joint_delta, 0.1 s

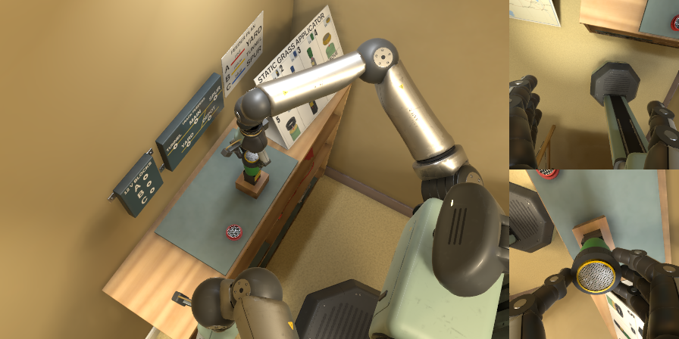R joints 125 26 -121 89 -79 30 167, 577 -199 199, 0 -4 -100, 94 -35 1, 53, tips 0 -34 145, 23 29 146, 0 37 147, -23 29 146. L joints -13 142 43 118 -77 52 -120, 409 262 346, 0 0 -100, 0 -100 0, 126, tips 0 76 145, 23 -74 147, 0 -74 147, -23 -74 147. Torso joints 672. Base. Camera 300 349 1234, 21 -43 -88, -90 -44 0

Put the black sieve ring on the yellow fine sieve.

R500499498499502500490486t500505500i500498500m500496500r500498500 B500500500
